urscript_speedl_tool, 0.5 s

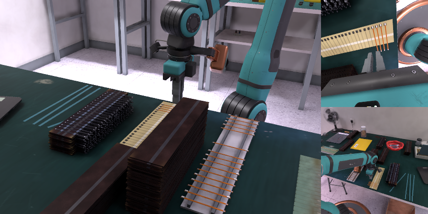R 54 409 833, 0 100 0, 43 0 90, 10. Camera 470, 1 47 88, 100 -1 0

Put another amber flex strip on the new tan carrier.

speedl(in_tool([-0.160, -0.086, -0.146, 0.00, 0.00, 0.00]), a=5)
rq_move(232)
